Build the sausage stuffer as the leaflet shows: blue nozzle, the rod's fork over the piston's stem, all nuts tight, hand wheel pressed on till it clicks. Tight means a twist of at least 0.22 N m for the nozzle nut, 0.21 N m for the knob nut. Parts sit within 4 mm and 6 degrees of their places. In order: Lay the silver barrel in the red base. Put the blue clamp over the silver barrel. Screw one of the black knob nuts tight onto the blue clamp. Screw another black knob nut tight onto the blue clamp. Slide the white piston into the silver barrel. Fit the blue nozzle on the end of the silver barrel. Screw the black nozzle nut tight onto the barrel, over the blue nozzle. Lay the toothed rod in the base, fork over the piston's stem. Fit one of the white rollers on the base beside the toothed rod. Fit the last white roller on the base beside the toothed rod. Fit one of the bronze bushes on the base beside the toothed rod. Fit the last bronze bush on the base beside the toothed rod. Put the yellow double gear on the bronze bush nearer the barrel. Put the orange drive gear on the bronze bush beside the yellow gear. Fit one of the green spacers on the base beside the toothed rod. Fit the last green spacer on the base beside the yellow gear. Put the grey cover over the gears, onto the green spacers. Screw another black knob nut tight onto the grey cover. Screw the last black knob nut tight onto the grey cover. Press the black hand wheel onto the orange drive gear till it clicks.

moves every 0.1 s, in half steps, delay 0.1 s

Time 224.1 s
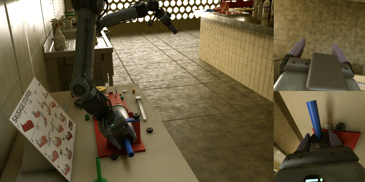C521 R483649484536592518409539482060e467509473 L555580700562577518516510402094e434561679

R494502500486500567500e594458482
R494502500486500567500
R493502499488502565500
R493502499488502565500
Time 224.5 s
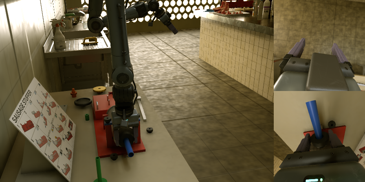C521 R482649484487599508403489480060e483505471 L555580700562577518516510402094e434561679

R494500497488502563500
R496500499489500556500
R499500499490500546500
R499500499491500538500
